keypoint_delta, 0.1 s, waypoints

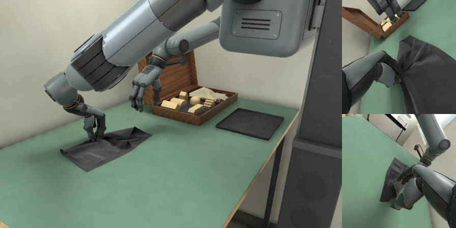R -70 325 975, 1 100 1, -69 1 -73, 60, tips 17 8 124, 27 85 124, 6 85 124, -13 40 66. L -241 428 909, 1 100 0, -55 1 -84, 0, tips 17 -42 122, 24 -57 124, 6 -54 123, -13 -41 64. Base. Camera 1224, 1 34 94, 100 -4 0

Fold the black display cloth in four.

R499500500497500498504500504t500501500i500500500m500500500r500501500 L500503498499501500499501500t503476488i499513494m500511494r500500498 B500500500
